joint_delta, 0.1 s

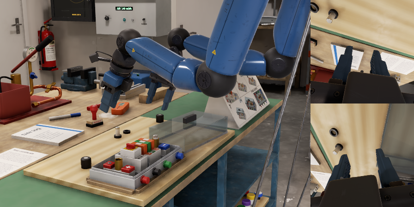R joints -16 6 102 5 -90 101, 518 -74 138, 28 16 -95, -95 -7 -29, 49. L joints -15 15 94 -3 -83 -160, 599 89 159, 42 -5 -90, -8 99 -9, 35. Torso joints 774. Base. Camera -200 1155 498, 49 -83 -25, -86 -51 -1

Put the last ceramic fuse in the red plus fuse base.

R568542450488480326500 L459519444491539479500 B500500500
